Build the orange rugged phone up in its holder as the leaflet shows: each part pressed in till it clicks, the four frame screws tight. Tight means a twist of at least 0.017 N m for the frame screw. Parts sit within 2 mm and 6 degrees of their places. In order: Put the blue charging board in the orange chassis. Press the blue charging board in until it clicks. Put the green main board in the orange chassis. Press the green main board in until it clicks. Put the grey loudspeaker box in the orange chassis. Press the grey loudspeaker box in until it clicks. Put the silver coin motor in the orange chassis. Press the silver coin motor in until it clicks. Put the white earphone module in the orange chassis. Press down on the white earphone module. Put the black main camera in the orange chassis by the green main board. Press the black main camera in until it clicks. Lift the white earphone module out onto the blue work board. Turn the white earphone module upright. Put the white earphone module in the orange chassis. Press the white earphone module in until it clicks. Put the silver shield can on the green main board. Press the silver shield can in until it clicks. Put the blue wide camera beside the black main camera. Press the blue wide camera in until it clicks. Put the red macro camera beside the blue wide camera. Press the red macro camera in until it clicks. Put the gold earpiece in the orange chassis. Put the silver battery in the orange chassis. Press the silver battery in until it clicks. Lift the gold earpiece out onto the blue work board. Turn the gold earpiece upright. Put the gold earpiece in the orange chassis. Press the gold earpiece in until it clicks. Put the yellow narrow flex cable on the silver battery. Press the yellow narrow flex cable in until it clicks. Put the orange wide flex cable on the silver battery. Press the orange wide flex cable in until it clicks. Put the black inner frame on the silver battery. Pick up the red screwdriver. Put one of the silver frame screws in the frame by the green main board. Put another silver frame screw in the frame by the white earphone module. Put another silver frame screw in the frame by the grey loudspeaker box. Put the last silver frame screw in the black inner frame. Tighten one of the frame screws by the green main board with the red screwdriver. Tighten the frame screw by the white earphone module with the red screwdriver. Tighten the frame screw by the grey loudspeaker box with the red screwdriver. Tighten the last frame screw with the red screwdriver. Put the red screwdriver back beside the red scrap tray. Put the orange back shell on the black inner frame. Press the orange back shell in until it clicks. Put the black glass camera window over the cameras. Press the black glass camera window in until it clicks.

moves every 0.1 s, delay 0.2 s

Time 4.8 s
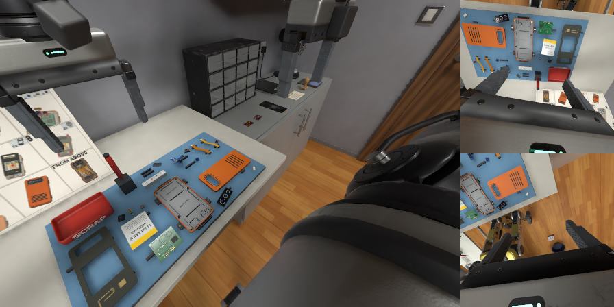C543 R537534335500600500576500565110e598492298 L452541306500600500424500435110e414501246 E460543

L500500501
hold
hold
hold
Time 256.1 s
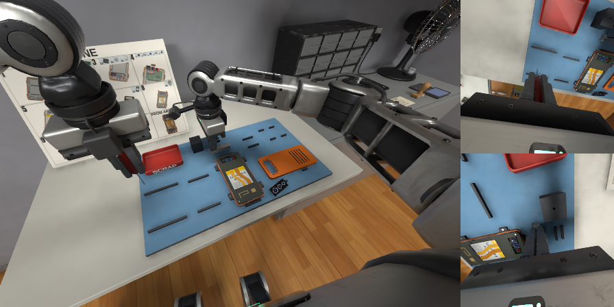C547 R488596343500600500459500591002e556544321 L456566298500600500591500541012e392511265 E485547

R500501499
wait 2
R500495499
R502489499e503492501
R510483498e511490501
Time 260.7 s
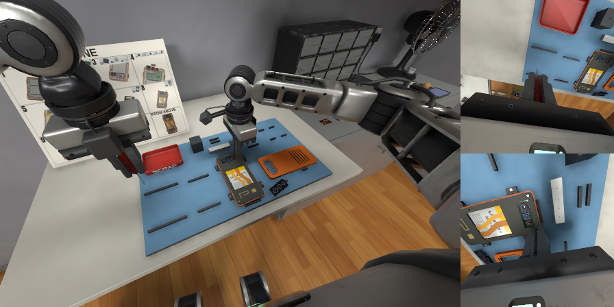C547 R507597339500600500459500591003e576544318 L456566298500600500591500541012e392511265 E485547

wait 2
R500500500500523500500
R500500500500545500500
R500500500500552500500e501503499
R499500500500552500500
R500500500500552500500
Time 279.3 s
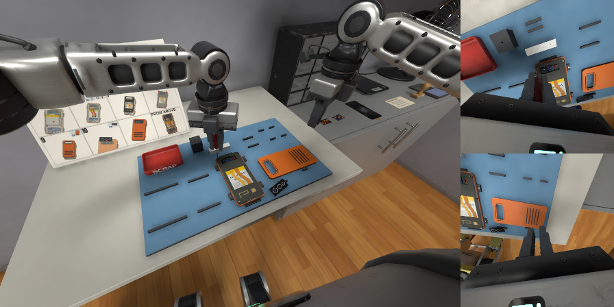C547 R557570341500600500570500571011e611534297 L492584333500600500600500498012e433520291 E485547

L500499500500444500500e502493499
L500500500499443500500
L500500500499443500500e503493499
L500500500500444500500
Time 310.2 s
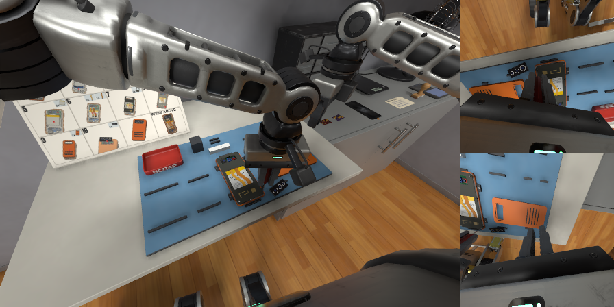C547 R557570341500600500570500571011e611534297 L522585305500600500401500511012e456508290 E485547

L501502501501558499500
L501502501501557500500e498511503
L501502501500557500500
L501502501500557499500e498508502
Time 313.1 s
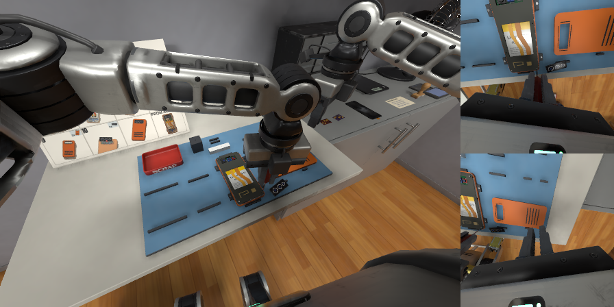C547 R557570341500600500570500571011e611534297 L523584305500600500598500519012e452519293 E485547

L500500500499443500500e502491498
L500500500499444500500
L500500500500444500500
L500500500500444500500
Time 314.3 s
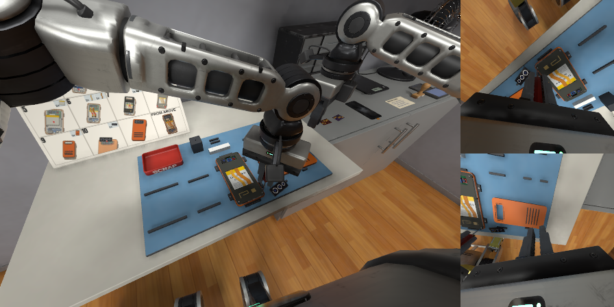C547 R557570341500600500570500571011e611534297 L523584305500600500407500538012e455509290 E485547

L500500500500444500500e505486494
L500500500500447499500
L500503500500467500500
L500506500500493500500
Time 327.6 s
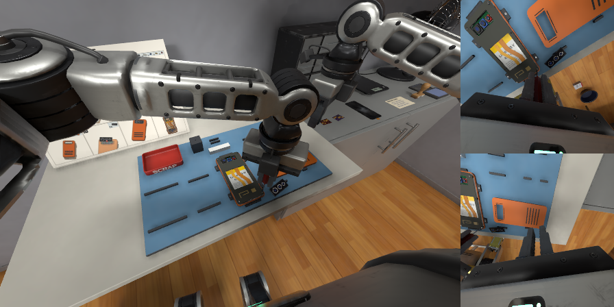C547 R557570341500600500570500571011e611534297 L523586305500600501587500451012e452522293 E485547

hold
L499505500
L499505500499502500500
hold
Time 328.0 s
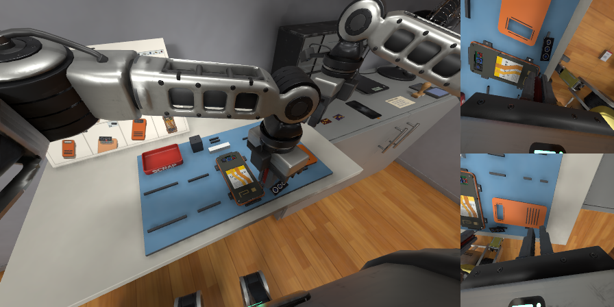C547 R557569341500600500570500571011e611533297 L523585305500600501554501416012e452522293 E485547

L499503500
L499497500
L499490499500499500500
L497486499500486500500
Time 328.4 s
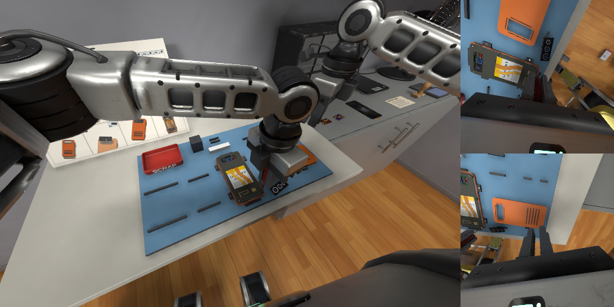C547 R557569341500600500570500571011e611533297 L523585305500600500553500415012e452522293 E485547

L496488498500471500500
L495492498500458500500e495489499
L494495498500448500500e496488499
L494497498500443500500e496491499
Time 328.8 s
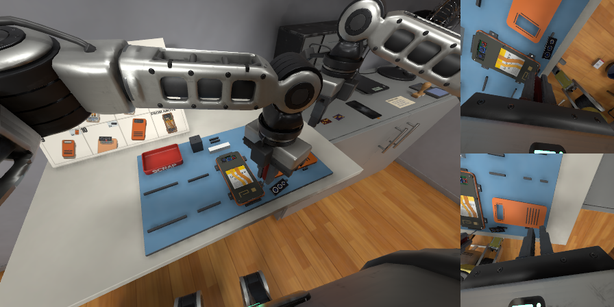C547 R557569341500600500570500571011e611533297 L522580305500600500570500429012e450520293 E485547

L495498497500442500500e495491498
L495497497499442500500e496491498
L494498498499442500500e496491498
L494499498500443501500e497491498
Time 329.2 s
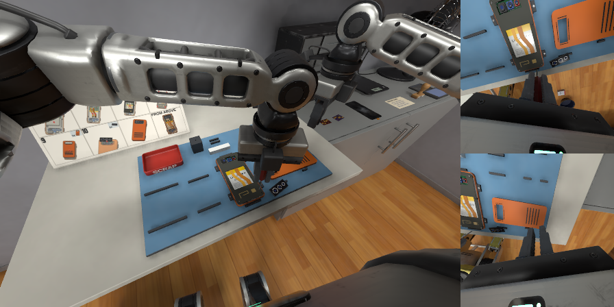C547 R557570341500600500570500571011e611534297 L519579303500600501600500503012e448516292 E485547

L495499498500443501500e498491498
L495499498500442500500e497489497
L495500497500442500500e496489497
L495500497500442500500e497490497
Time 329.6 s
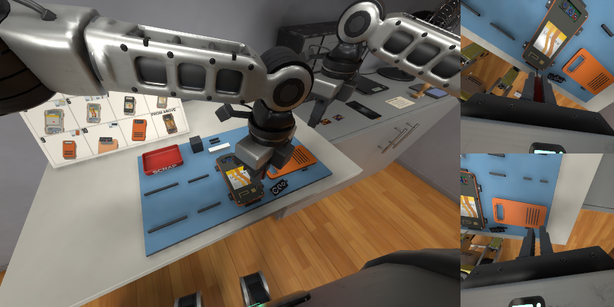C547 R557570341500600500570500571011e611534297 L517579303499600500562500579012e447512291 E485547

L495500498500442500500e497488496
L495500498500443500500e498487495
L495500497500443500500e498486495
L495501497500442500500e499486495
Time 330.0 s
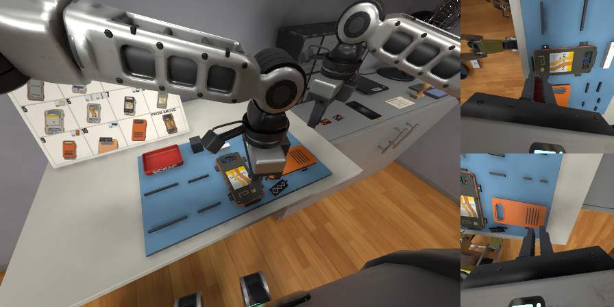C547 R557570341500600500570500571011e611534297 L514579301499600500479500598012e445507290 E485547

L495501498500442500500e499486494
L495501498500442499500e500485493
L494502498500442499500e501485493
L494502497500442500500e503485493
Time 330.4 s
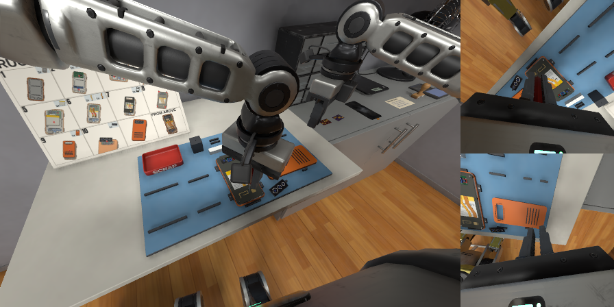C547 R557570341500600500570500571011e611534297 L512579300500600500411500546012e445501287 E485547

L495502497500443500500e505484492
L495503497500444500500e506484491
L495504498500446500500e506485491
L495506498500456500500e506489492
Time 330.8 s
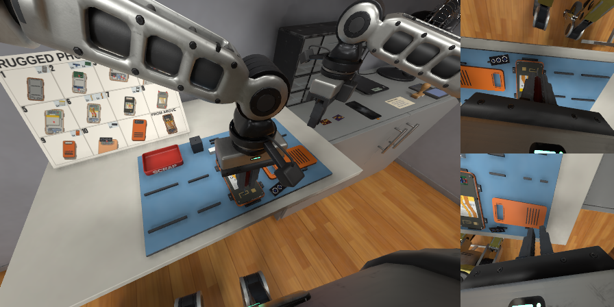C547 R557570341500600500570500571011e611534297 L510580299500600500408500462012e446494284 E485547

L496507498500469500500e505492494
L497504499500483500500
hold
L500500500
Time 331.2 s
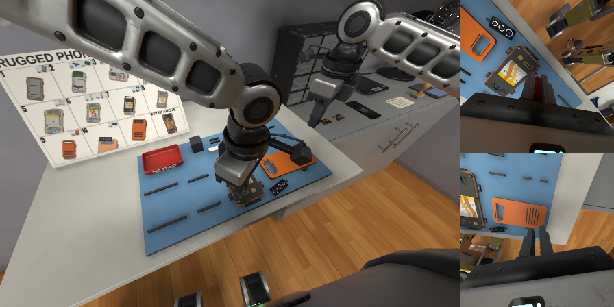C547 R557570341500600500570500571011e611534297 L508582298500600500451500413012e449489281 E485547

L500500500500500500500
hold
L500501500500497500500
L500504500500481500500
L500507500500466500500
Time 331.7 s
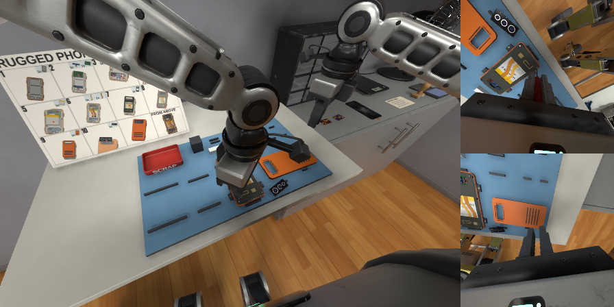C547 R557570341500600500570500571011e611534297 L507582298500600500456500410012e449488280 E485547

L500507500500475500500
L500506501500495500500
L500504500500522500500e497506505
L499503500500544500500e491511508
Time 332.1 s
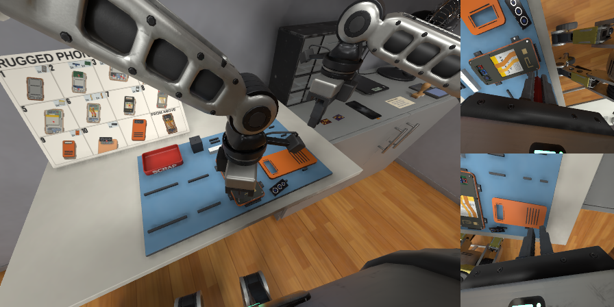C547 R557570341500600500570500571011e611534297 L507585298500600500488500401012e452487279 E485547

L499503500500554500500
L499503500500556500500
L500503501500556500500e489517510
L500503501500555500500
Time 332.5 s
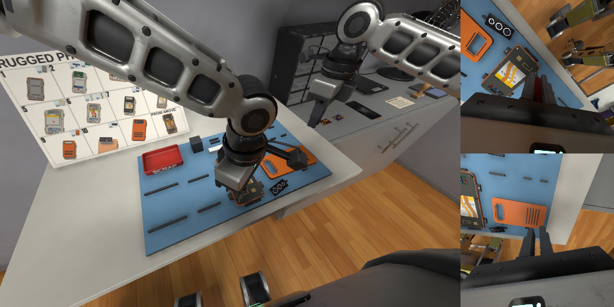C547 R557570341500600500570500571011e611534297 L507585298500600500439500421012e449491282 E485547

L500503501500555500500
L500503501500556500500e492515507
L500503501500556500500
L500503501500556499500e494514505
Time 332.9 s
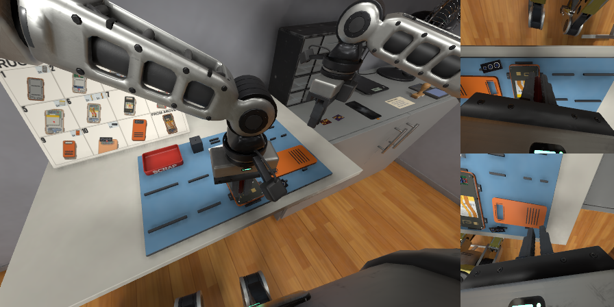C547 R557570341500600500570500571011e611534297 L507585298500600500400500491012e444498286 E485547

L501503501500556499500
L501503501500556499500
L501503501500556499500e496512504
L501503501500555499500
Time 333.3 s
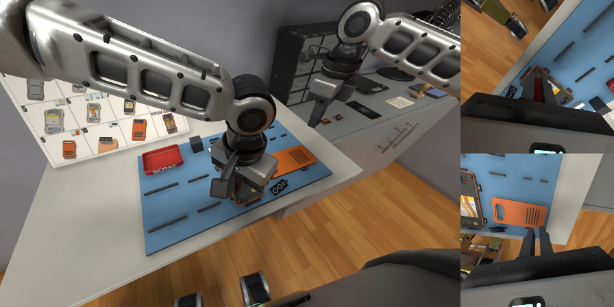C547 R557570341500600500570500571011e611534297 L507585298499600500427500568012e441503288 E485547

L501503500500555499500
L501503500500556499500e497511503
L501503500500556499500
L501503500500556500500
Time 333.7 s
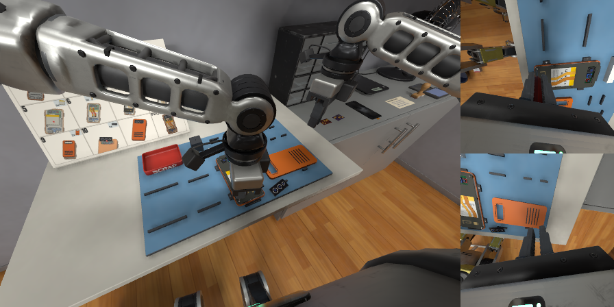C547 R557570341500600500570500571011e611534297 L507585298499600500501500600012e439509290 E485547

L501503500500556500500e499511503
L501503499499556499500
L501503499499556499500e497510502
L501503499499556500500
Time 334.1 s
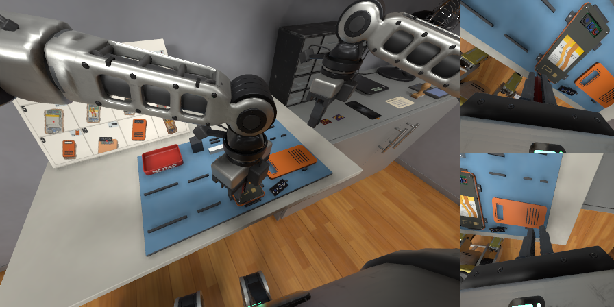C547 R557570341500600500570500571011e611534297 L507585299499600501575500566012e438512291 E485547

L501503499500556500500e499507501
L500503499499556500500
L500503499499556500500
L500503499499552500500e497506501
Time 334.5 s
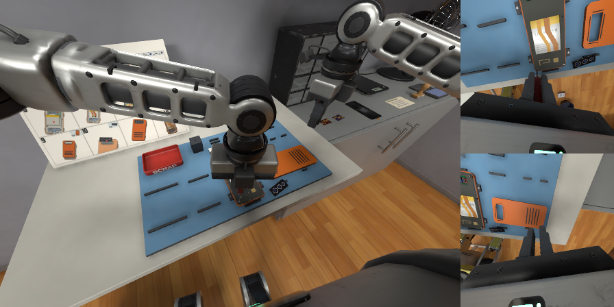C547 R557570341500600500570500571011e611534297 L507585299499600501599501489012e437515291 E485547

L500503499499532500500
L499503499499512500500
hold
hold
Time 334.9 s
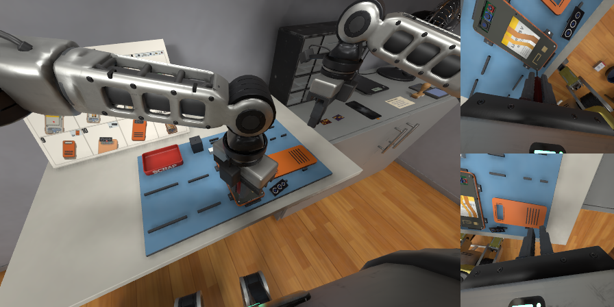C547 R557570341500600500570500571011e611534297 L508585299500600501570500429012e437518292 E485547

L500499499
L500496499500496500500
L500496499500476500500
L499498500500455500500
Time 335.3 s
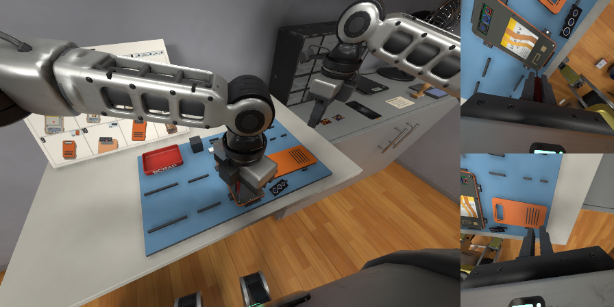C547 R557570341500600500570500571011e611534297 L508585298500600500568500427012e437518292 E485547

L499500501500446500500e503493499
L500500500500444500500
L501499499500444500500e501490498
L500500500500444500500
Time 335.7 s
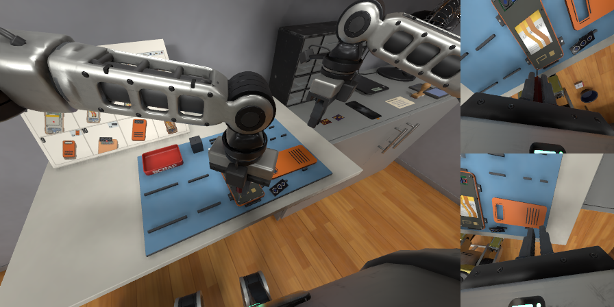C547 R557570341500600500570500571011e611534297 L507584298500600500597500475012e437516291 E485547

L500500500500444500500e502491498
L500500500500443500500
L500500500500443500500e502490498
L500500500500444500500
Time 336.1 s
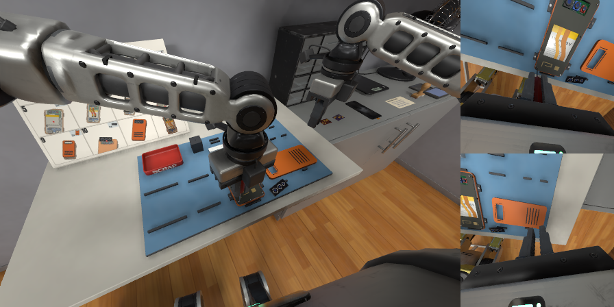C547 R557570341500600500570500571011e611534297 L507584298500600500583500557012e438512290 E485547

L500500500500444500500e503489497
L500500500500444500500
L500499500500444499500e503489496
L500500500500443499500
